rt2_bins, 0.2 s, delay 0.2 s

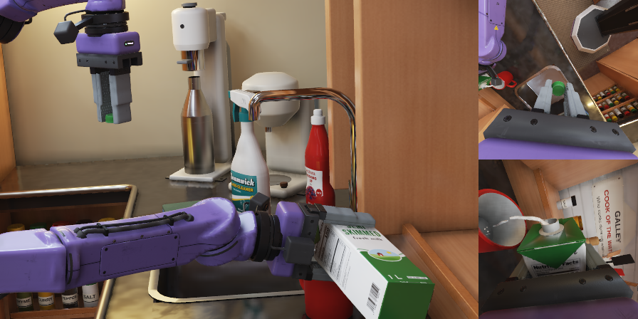R 817 -217 1051, 97 12 -22, 23 -7 97, 72. L 476 -70 1236, 0 0 -100, -72 70 0, 26. Camera 613 -1273 1442, 4 97 -23, 100 -5 -5

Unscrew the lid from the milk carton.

0 128 128 128 126 128 128 87 128 128 128 128 128 128 211
